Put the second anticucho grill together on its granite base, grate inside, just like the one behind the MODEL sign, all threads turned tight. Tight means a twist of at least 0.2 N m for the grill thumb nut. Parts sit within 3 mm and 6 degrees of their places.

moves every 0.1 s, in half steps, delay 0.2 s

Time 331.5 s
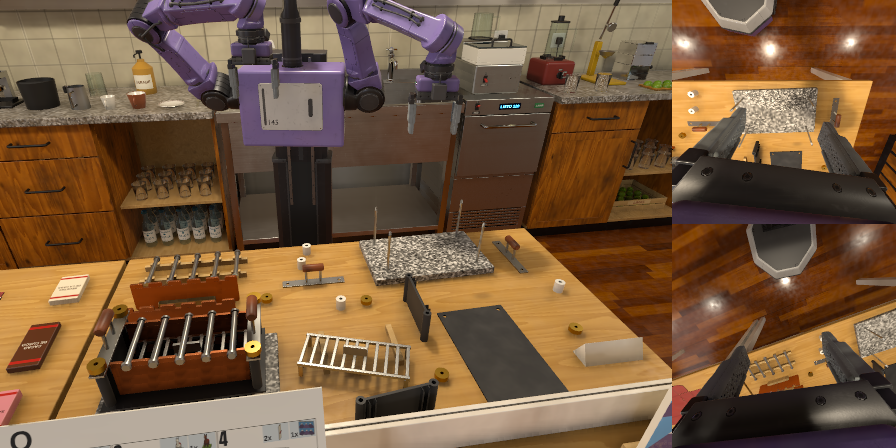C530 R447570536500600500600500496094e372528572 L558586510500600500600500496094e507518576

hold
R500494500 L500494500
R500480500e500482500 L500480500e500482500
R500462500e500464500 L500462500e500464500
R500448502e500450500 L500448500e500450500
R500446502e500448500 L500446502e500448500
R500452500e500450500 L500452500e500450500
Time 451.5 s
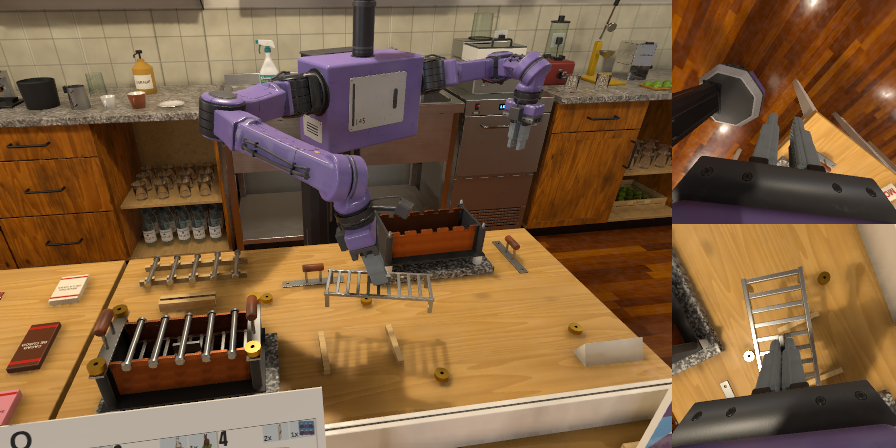C530 R521625416534594496492499400006e440565472 L631611552500600500559500419018e639568635

R564434624501486498500e499484502
R567446629500484500500
R569458632502484501500
R572472635502484501500
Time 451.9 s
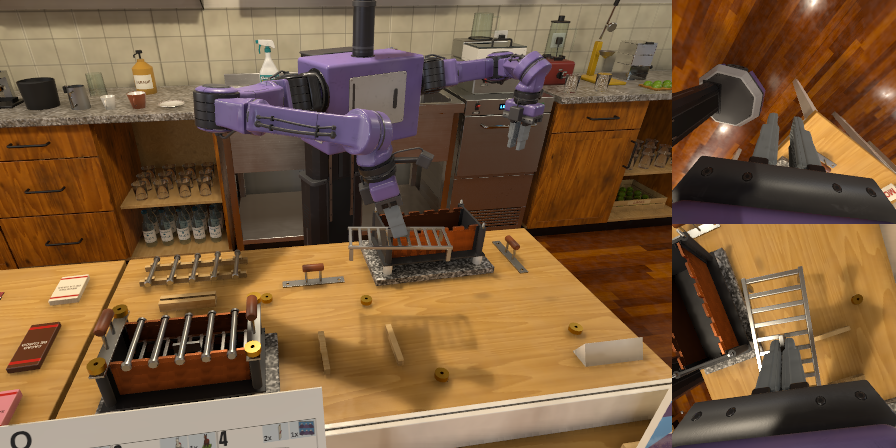C530 R534611440534594499501499400006e438560473 L631611552500600500559500419018e639568635

R571484637502484499500
R571492637501484498500
R569500632501484498500
R559514613500486500500
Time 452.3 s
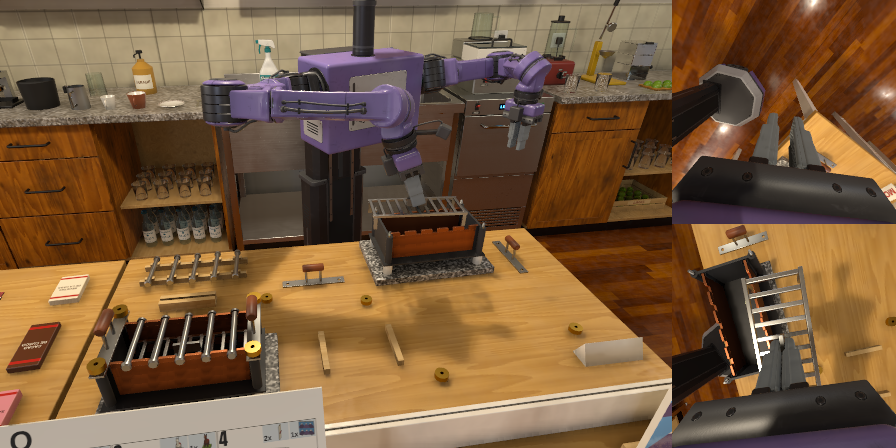C530 R545608461534594503509500400006e442558472 L631611552500600500559500419018e639568635

R546526588500490500500
R528530554500494500500
R513526529
R504516509
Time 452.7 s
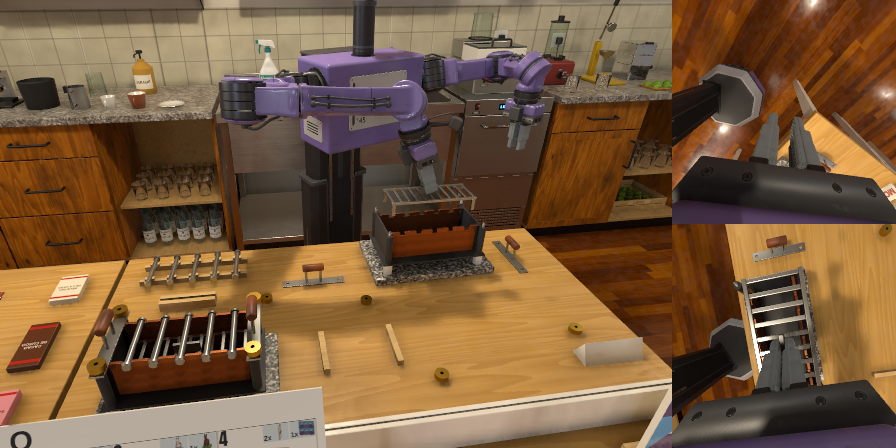C530 R555612481533594505517499401006e453556468 L631611553500600500559500419018e639568635

hold
hold
hold
R500504500
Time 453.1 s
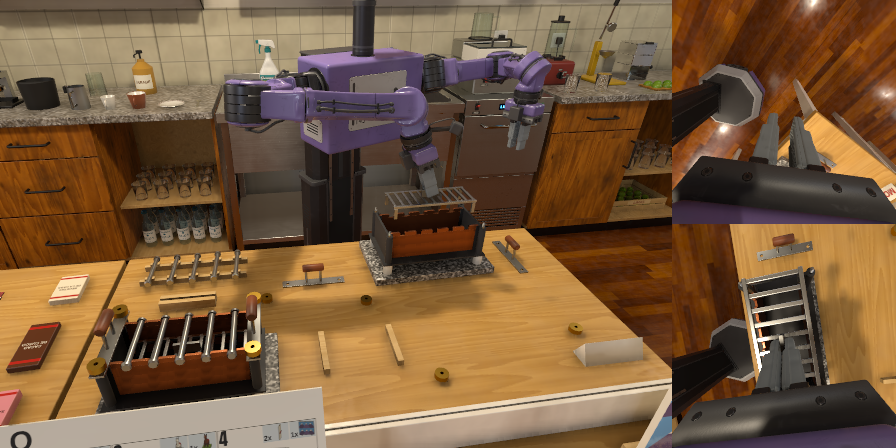C530 R556614482534594505518499402006e454557468 L631611552500600500559500419018e639568635

R500512500
R500524500502500499500
R500532500
R500532500
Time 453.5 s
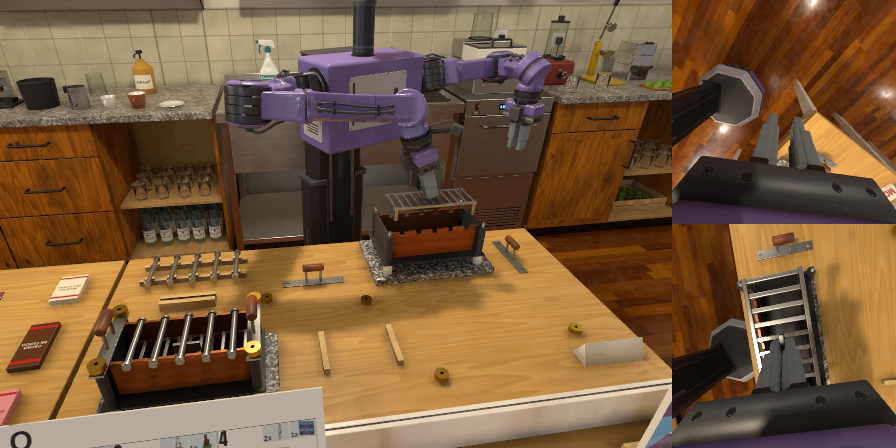C530 R556616482534594506518500402006e455558468 L631611552500600500559500419018e639568635

R500526500
R500524500
R499526502
R499536502
